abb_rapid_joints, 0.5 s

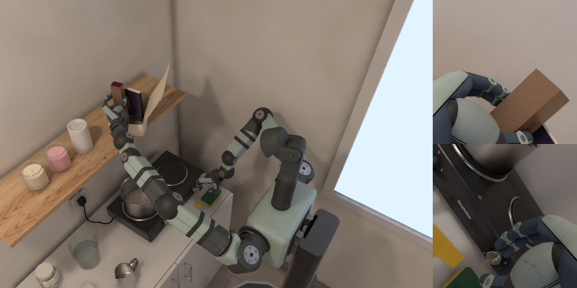R joints 107 35 47 122 40 39 -25, 465 -145 943, 0 0 -100, 99 16 0, 32, tips 13 17 104, 20 62 105, 5 62 105, -9 34 55. L joints 123 14 52 45 -10 -10 48, 747 34 1495, 29 -95 13, -96 -30 0, 37, tips 14 -14 105, 21 -64 105, 6 -64 105, -9 -36 47. Torso joints 832. Camera -160 812 2466, 36 -59 -73, -84 -55 4
T_ROB_R: MoveAbsJ [107.2,35.0,46.8,121.7,40.0,39.0,-25.0], vmax, fine, tool0;
T_ROB_R: g_MoveTo 32.3;
T_ROB_R: Set_thumb [12.7,16.7,104.2];
T_ROB_R: Set_index [19.8,61.7,105.4];
T_ROB_R: Set_middle [5.2,61.6,105.3];
T_ROB_R: Set_ring [-8.6,33.8,55.4];
T_ROB_L: MoveAbsJ [123.2,14.3,52.1,44.9,-10.2,-9.8,48.2], vmax, fine, tool0;
T_ROB_L: g_MoveTo 36.7;
T_ROB_L: Set_thumb [13.6,-14.3,104.5];
T_ROB_L: Set_index [20.6,-63.6,105.2];
T_ROB_L: Set_middle [5.7,-63.7,105.4];
T_ROB_L: Set_ring [-8.6,-35.9,47.0];
Set_torso [832.2];

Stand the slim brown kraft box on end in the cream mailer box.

T_ROB_R: Set_thumb [12.6,16.8,104.2];
T_ROB_R: Set_index [20.0,61.9,105.4];
T_ROB_R: Set_middle [4.6,62.2,105.5];
T_ROB_R: Set_ring [-8.6,34.3,54.8];
T_ROB_L: MoveAbsJ [123.2,14.4,52.1,45.0,-10.1,-9.8,48.2], vmax, fine, tool0;
T_ROB_L: g_MoveTo 55.1;
T_ROB_L: Set_thumb [12.3,-4.0,104.6];
T_ROB_L: Set_index [19.9,-74.8,105.3];
T_ROB_L: Set_middle [5.7,-74.0,105.4];
T_ROB_L: Set_ring [-8.6,-33.9,52.0];
